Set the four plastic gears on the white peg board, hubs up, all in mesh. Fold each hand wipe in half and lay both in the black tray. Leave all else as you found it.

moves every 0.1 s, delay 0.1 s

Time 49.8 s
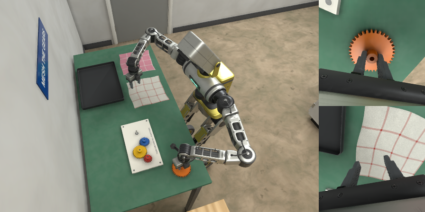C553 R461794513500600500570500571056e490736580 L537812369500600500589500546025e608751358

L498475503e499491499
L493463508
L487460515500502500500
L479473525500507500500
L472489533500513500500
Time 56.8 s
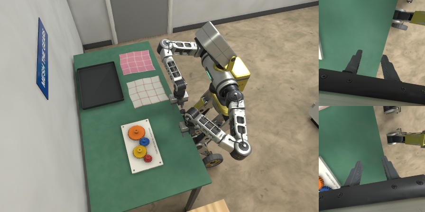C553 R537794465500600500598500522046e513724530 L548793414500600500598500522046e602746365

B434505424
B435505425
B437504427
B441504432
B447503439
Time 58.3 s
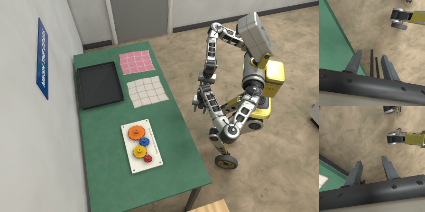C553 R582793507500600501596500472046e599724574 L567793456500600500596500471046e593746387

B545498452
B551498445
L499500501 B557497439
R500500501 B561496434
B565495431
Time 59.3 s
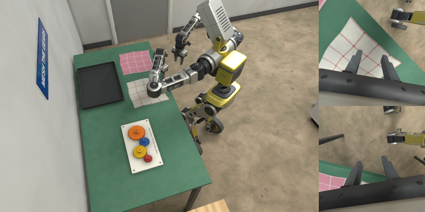C553 R540793576500600500571500430046e586724626 L503793539500600500571500430046e497746463

B562496434
B557497439
B551498445
B545498452
B538498460
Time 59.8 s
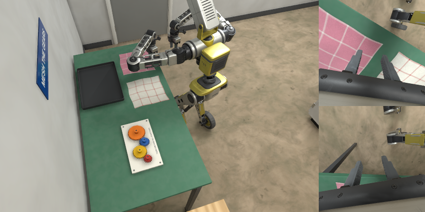C553 R533793616500600500553500415046e590724655 L488793588500600499553499415046e463746518

L500500499 B530499468
B521500477
B512500486
R499500498 L500500498
R500500499
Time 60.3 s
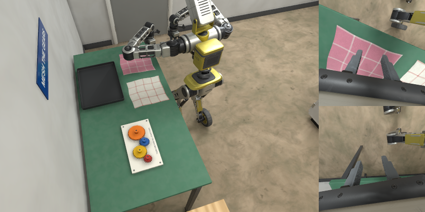C553 R533793632500600500545500411046e594724667 L485793609500600499545500411046e452746545

hold
hold
hold
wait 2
B500500502
B501500508
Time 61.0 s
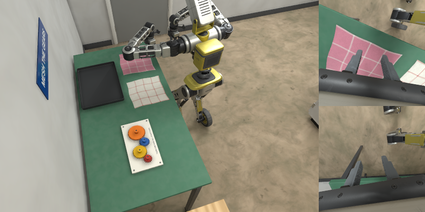C553 R533793631500600500545500411046e593724667 L486793608500600500545500411046e453746544

B503500515
B505500523
B507500530
L500500499 B508500536
B509500542
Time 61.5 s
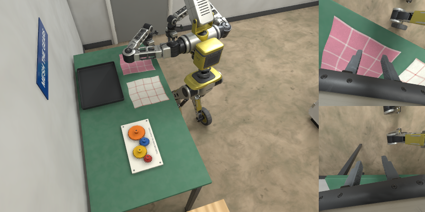C553 R527793630500600500551500414046e586724669 L482793603500600500551500414046e453746537

B511501549
R499500499 B512501555
B513501560
B514501564
B515501569
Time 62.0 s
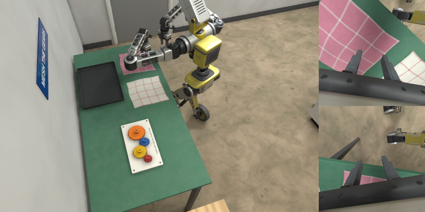C553 R513793623500600500567500426046e562724673 L474793588500600500567500425046e458746518

L499500499 B515501573
B516501576
B517501578
B517501580
B517501582
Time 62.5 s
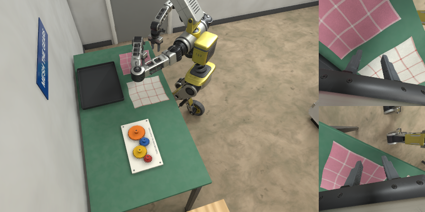C553 R495793608500600500585500447046e528724670 L467793564500600500585500447046e472746492

B518502583
B518502583
B518501582
B517501581
B517501580
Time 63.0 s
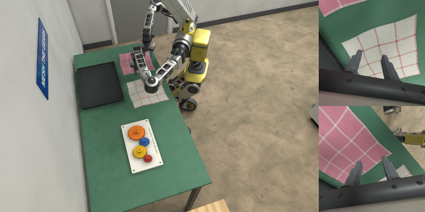C553 R480793587500600501597500476046e493724656 L468793536500600500597500476046e495746469

B516501577
B516501574
B515501570
B514501566
B513501562
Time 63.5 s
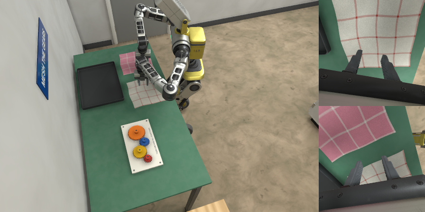C553 R474793564500600501600500505046e466724634 L477793512500600500600500505046e522746456

B512501557
B511501551
L500500501 B510500545
B508500538
R500500501 L499500501 B507500532
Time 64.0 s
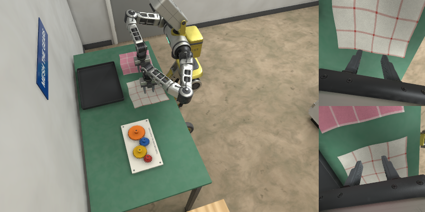C553 R473793547500600501597500526046e451724614 L487793496500600500597500526046e543746451

B505500525
B504500518
B502500511
hold
hold
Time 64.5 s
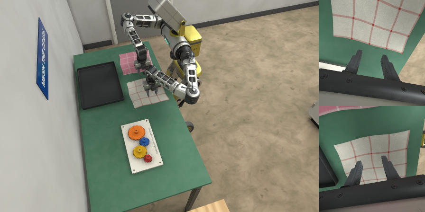C553 R474793540500600501594500534046e446724605 L492793491500600500594500534046e551746451

hold
hold
R500502500 L500502500
R499511503 L498511503500501500500
R498523506500501500500 L495523505
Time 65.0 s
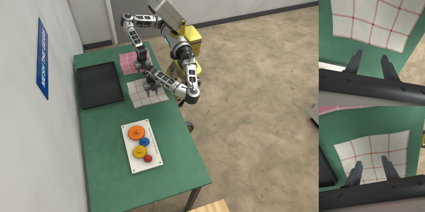C553 R474794540500600500594500534046e446724605 L492794491500600500594500534046e552746451

R496534509500502500500 L493534507500502500500
R496540509499503500500 L493539508
R498536506 L495536506500501501500
R499528503 L498528503
R500519501 L500519501
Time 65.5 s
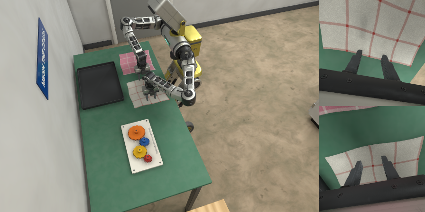C553 R473811544500600500595500531046e443733606 L489811494500600500595500532046e547752451

R500512500 L500512500500500500500
R500506500 L499506500
R500503500500500500488 L500503500500500500488
R500503500 L500503500
R499504500500500500490 L500504500500500500490
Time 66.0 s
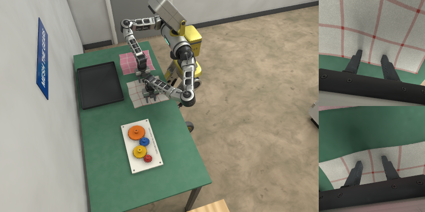C553 R473817544500600500595500532042e443736605 L489817495500600500595500532036e546754452

R498504500500500500490 L500504499501500500490
R498504500500500500490 L500505499501500500490
R498504500501500500490 L499504499500500500490
R499504500501500500490 L500504500500500499491
R499503500500500500492 L500503500500500499492
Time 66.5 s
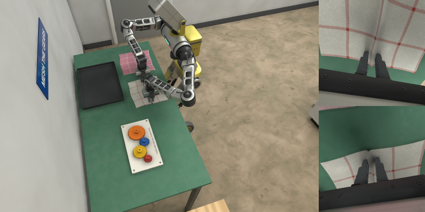C553 R473817544500600500595500532017e443736605 L489817495500600500595500532017e547754452

R499502500500500500493 L500502500500500500495
R500500500 L500500500
R500497500500500500495 L500498500
L500497500
hold
